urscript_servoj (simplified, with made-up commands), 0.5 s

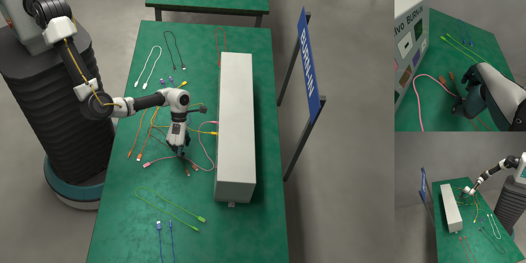R joints -12 45 84 14 -97 151, 224 -629 59, 14 -22 -97, -84 -54 0, 18, tips 17 24 106, 17 70 108, 6 44 74, -10 40 66, -22 39 60. Torso joints 439. Base. Camera -269 -1265 1344, 38 43 -82, 78 -62 3
servoj([-0.2101, 0.7940, 1.4644, 0.2483, -1.6967, 2.6315])
rq_move(207)
set_thumb([0.017, 0.024, 0.106])
set_index([0.017, 0.070, 0.108])
set_middle([0.006, 0.044, 0.074])
set_ring([-0.010, 0.040, 0.066])
set_little([-0.022, 0.039, 0.060])
set_torso([0.439])
set_base([0.000, 0.000, 0.0000])

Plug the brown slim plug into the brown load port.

servoj([-0.2093, 0.7955, 1.4610, 0.2503, -1.6942, 2.6299])
set_index([0.017, 0.070, 0.107])
set_little([-0.021, 0.039, 0.060])
set_base([0.018, 0.011, -0.1829])
